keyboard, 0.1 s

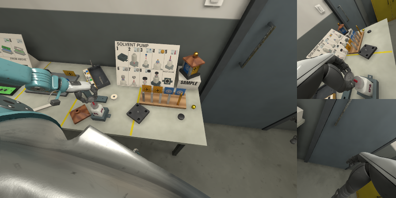R 603 475 187, 0 100 0, 63 0 78, 96, tips 15 -12 123, 24 105 124, 6 106 125. L -299 501 364, 3 100 0, -74 2 -67, 28, tips 15 -25 125, 24 -67 126, 6 -68 125. Base. Camera 677, 0 81 59, 100 0 0

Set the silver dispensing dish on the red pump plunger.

L> a1 f2 x15
